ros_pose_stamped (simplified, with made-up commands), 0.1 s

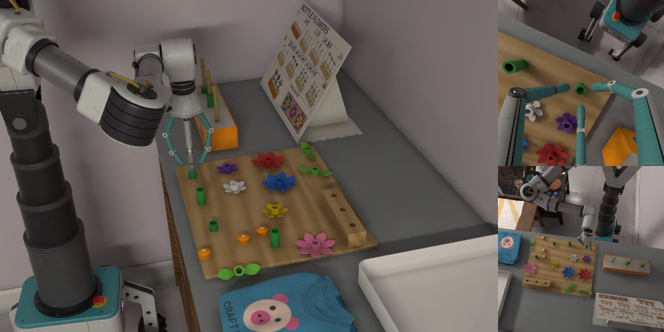R 399 -91 848, 0 0 -100, 1 100 0, 42, tips 0 -27 200, 23 14 199, -23 14 200. Base. Camera 401 -1555 1709, 8 85 -52, 99 -13 -5
pose: {position: {x: 0.3989, y: -0.0907, z: 0.8485}, orientation: {x: 0.003, y: 1.000, z: -0.001, w: 0.002}}
gripper: {position: 0.0418}
thumb: {thumb_x: 0.0000, thumb_y: -0.0274, thumb_z: 0.1996}
index: {index_x: 0.0235, index_y: 0.0140, index_z: 0.1993}
middle: {middle_x: -0.0235, middle_y: 0.0136, middle_z: 0.1995}
base: {forward: 0.0000, left: 0.0000, turn_left: 0.000}

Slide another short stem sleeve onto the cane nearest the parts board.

pose: {position: {x: 0.3981, y: -0.0925, z: 0.8431}, orientation: {x: 0.002, y: 1.000, z: 0.000, w: 0.001}}
gripper: {position: 0.0416}
thumb: {thumb_x: 0.0000, thumb_y: -0.0268, thumb_z: 0.1997}
index: {index_x: 0.0231, index_y: 0.0136, index_z: 0.1992}
middle: {middle_x: -0.0236, middle_y: 0.0136, middle_z: 0.1995}
base: {forward: 0.0000, left: -0.0002, turn_left: 0.000}
